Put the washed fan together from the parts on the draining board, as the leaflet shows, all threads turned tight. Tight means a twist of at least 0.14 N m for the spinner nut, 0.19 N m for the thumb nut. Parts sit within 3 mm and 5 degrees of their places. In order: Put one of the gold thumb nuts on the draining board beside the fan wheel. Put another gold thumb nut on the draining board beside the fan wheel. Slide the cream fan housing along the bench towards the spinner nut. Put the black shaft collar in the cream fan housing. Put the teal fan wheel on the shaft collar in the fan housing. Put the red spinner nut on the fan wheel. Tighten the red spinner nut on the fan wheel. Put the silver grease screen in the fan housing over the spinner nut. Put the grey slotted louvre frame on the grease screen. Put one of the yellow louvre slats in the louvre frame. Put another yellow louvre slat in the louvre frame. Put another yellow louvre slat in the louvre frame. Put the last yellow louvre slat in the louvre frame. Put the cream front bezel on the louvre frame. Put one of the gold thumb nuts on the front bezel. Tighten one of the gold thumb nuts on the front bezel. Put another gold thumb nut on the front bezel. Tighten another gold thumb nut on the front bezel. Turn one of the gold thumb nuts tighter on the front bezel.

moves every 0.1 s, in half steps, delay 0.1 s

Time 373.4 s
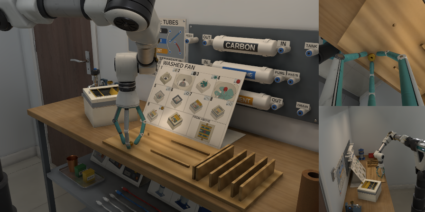C519 R473623506500600500585500447034t500476700i520512700m480512700e483501433

Rt500506500
Rt500506500i495497500m505497500
Rt500506500i495497500m505497500
Rt500502499i498499499m502499499
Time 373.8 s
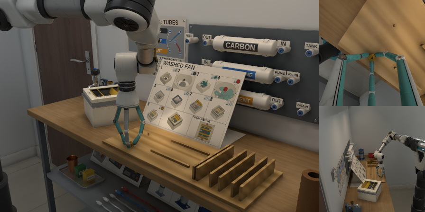C519 R472623506500600500585500447022t500483700i515509700m485509700e483501433

Rt500506497i493496497m507496497
Rt500509496i488493495m511493495
Ri489493496
hold
hold
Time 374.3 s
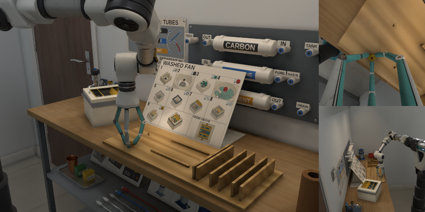C519 R472623506500600500585500447020t500484699i515509699m486509699e483501433

R498490500
R496480500
R494464503500496500500
R489450511500488500500
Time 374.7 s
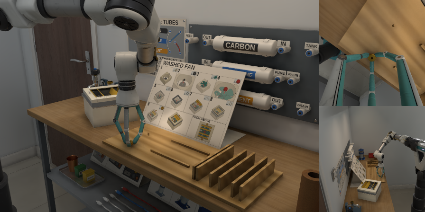C519 R472622506500600500585500447020t500484699i515509699m486509699e483501432

R479436532502472500500
R467428553504452500500
R453426572504434500500
R444424583504420500500
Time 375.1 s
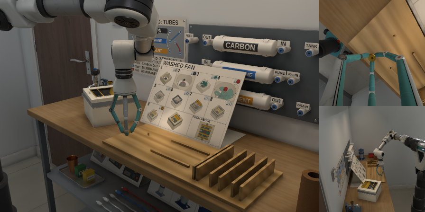C519 R469612512500600501593501463020t500484699i515509699m486509699e483500432

R437426590504414500500
R433426592504410500500
R431430594504408498500
R427432593504408500500e515566592
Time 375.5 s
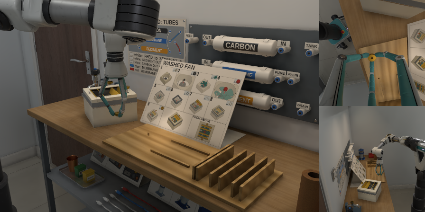C519 R459599527498600503599501512020t500484699i515509699m486509699e486509440

R424436595504408500500e512562606
R424442597502408500500
R424448601502408500500
R424456603502408498500
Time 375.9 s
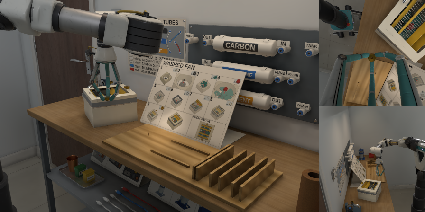C519 R447589543496600504579501561020t500484699i515509699m486509699e488521458

R423466607502408498500
R423474607500408496500
R421482611501408494500
R421492609501410492500e464492643
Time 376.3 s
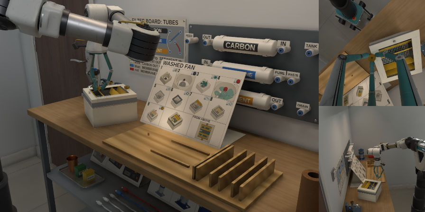C519 R434584562495600502536500593020t500484699i515509699m486509699e485529484

R428506598501418492500e464484621
R440516581499432492500e468476597
R459526554501454494500e480480558
R475530530500472496500e489488531
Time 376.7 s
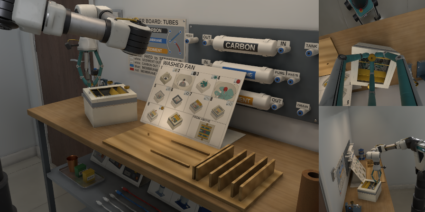C519 R423586578499600500491500600020t500484699i515509699m486509699e478528507

R489526511e499494506
R496518504e500502498
hold
hold
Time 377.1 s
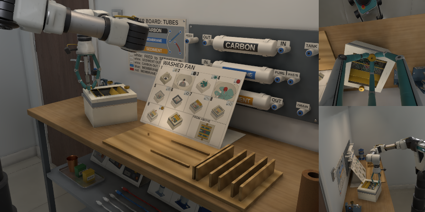C519 R422590580501600500483500599020t500484699i515509699m486509699e477526512

hold
R496498498
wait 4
R496500500
R496504500
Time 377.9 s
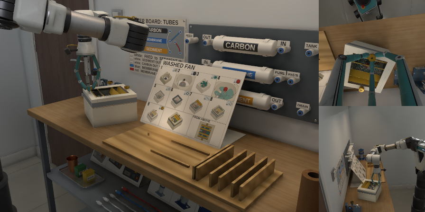C519 R422591580500600500483500599020t500484699i515509699m486509699e477527512

R496506500
R496506500
R498506498
R498508498
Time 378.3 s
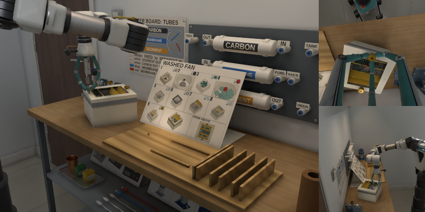C519 R422592580500600500483500599020t500484699i515509699m486509699e476527512

R498508498
R496508498t500507498i489492496m510493496
R496506500
hold
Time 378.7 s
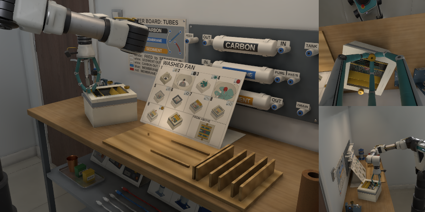C519 R422593580500600500483500599020t500484699i515508699m486509699e476528511

hold
hold
R498500498500512500500t500511497i487492495m512492495
R498500498500528500500m513492495
R498500498500566500500m513491495
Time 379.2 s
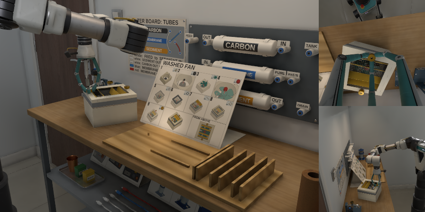C519 R422594580500600500486500599020t500484699i514508699m486508699e476528511

R496500500500600500500i486491495
R496500500500626500500m512490495
R496498500500638500500
R496500498500642500500
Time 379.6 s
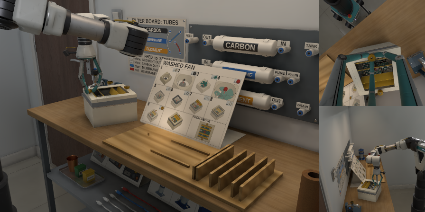C519 R422594580500600500541500591020t500484699i514508699m486508699e476530511

R496500498500642500500
R496500498500640500500
R496498500500640498500
R496498500500642498500e493528493
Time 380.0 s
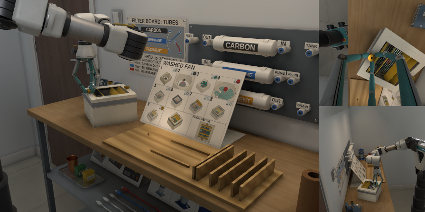C519 R422594580500600500595500533020t500484699i514508699m486509699e475533511

R496498500500642498500e496516496
R496500500502642500500e501506494
R496498500502640500500i486492494m511489495
R496498500500640500500
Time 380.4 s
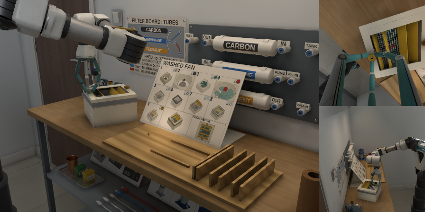C519 R422594580500600500588500453020t500484699i514508699m486509699e474536510

R496498500500640500500e502496498
R496498500500642500500
R496498500500642500500
R496498500500642500500e500502496
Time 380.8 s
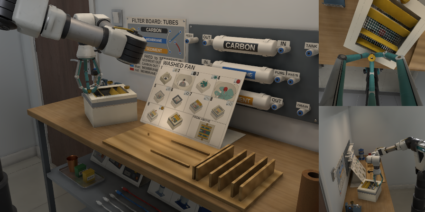C519 R422594580500600500526500404020t500484699i514508699m486508699e474536510

R496498500500640500500e502496498
R496498500500640498500
R496498500500640500500e502496498
R496498500500642500500e504494496
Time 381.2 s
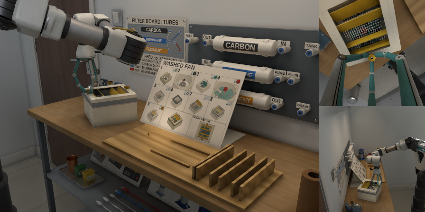C519 R422594580500600500448500415020t500484699i514508699m486508699e474537510

R498498500500642500500
R498498500500642500500e500504496
R498498500500640500500e502496496
R498498500500640500500
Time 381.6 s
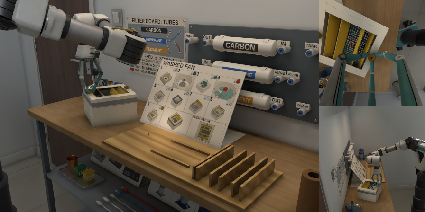C519 R422594580500600500405500470020t500484699i514508699m486508699e474537510

R498498500500634500500
R498498500500596500500
R498498500500552500500
hold
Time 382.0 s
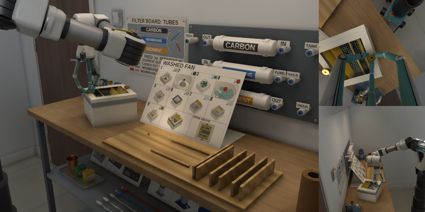C519 R422594580500600500411500546020t500484699i514508699m486508699e473538510

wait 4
Rt500509498i490493497m508492497
Rt500503499i497498499m503497499
Rt500499500i501500500m499500500
Rt500499500i501501500m499501500
Rt500498500i501501500m498501500
Rt500498500i501501500m498501500
Rt500494500i505503500m495502500
